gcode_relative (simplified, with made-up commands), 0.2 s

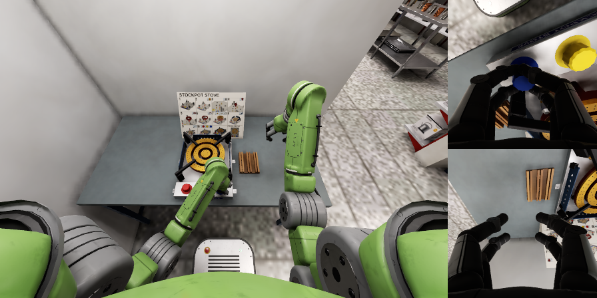R 531 -230 328, 27 -2 -96, 7 100 0, 42, tips 18 -29 147, 18 29 147, -18 30 146, -18 -30 147. L 393 15 81, 11 -5 -99, 42 91 0, 0, tips 21 1 139, 18 -10 144, -18 -12 145, -18 17 146. Base. Head 0 55. Camera 104 0 839, 57 0 -82, 0 -100 0

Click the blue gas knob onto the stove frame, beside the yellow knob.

T1 G91 G1 X-0.3 Y0.0 Z0.2 A0.0 B0.0 C0.0 S42.8
T2 G91 G1 X0.5 Y0.2 Z-2.6
